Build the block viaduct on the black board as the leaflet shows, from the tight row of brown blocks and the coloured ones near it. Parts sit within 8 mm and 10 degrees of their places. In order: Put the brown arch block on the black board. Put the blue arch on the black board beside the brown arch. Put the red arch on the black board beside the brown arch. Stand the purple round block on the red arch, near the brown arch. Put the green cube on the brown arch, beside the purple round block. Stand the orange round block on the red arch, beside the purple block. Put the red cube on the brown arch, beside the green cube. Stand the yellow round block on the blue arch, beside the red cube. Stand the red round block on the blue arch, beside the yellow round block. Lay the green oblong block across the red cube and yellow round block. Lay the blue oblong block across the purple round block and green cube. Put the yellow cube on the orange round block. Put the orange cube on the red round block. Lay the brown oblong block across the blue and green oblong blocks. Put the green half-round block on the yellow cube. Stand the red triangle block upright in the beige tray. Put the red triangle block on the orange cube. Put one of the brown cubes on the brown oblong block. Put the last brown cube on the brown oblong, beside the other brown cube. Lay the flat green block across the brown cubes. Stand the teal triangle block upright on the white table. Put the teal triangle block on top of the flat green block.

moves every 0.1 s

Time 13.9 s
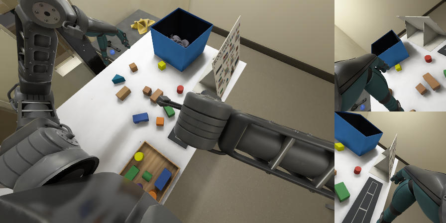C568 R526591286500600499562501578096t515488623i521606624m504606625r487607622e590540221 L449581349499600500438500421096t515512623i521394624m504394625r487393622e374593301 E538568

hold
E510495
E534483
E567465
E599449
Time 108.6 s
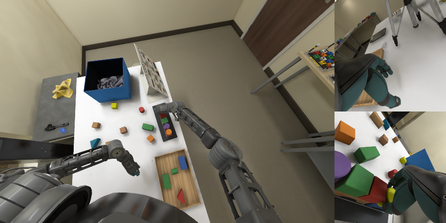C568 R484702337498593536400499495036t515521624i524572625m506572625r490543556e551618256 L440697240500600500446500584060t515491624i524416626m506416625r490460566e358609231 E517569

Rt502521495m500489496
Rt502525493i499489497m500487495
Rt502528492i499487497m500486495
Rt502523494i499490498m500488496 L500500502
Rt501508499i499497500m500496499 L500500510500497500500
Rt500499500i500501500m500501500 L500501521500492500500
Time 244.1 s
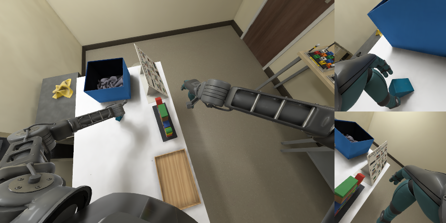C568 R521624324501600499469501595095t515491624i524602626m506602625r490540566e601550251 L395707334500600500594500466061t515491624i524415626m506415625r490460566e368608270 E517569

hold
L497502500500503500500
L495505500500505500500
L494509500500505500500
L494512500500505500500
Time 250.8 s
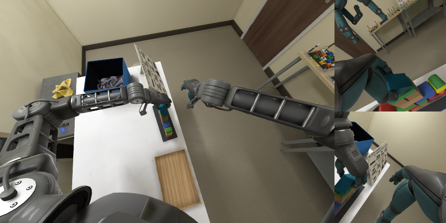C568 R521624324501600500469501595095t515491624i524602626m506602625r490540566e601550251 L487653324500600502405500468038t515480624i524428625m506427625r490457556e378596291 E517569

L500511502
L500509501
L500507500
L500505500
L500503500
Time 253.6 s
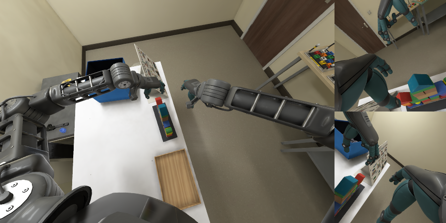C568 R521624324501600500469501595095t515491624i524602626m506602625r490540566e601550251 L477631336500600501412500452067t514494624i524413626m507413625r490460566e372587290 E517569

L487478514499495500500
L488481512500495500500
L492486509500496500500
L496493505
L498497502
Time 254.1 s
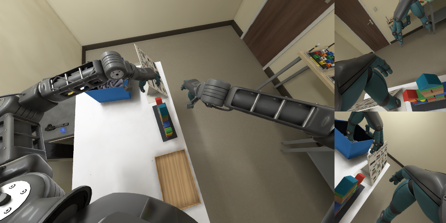C568 R521624324501600500469501595095t515491624i524602626m506602625r490540566e601550251 L472624341500600500415500447067t514494624i524413626m507413625r490460566e371584289 E517569

hold
L500500500
hold
hold
hold
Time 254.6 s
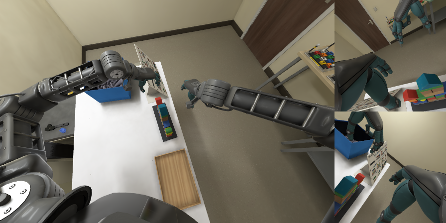C568 R521624324501600500469501595095t515491624i524602626m506602625r490540566e601550251 L472624341500600501415500447067t514494624i524413626m507413625r490460566e371584289 E517569

hold
hold
hold
hold
hold
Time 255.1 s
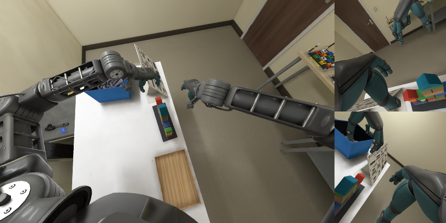C568 R521624324501600500469501595095t515491624i524602626m506602625r490540566e601550251 L472624341500600501415500447067t514494624i524413626m507413625r490460566e371584289 E517569

done
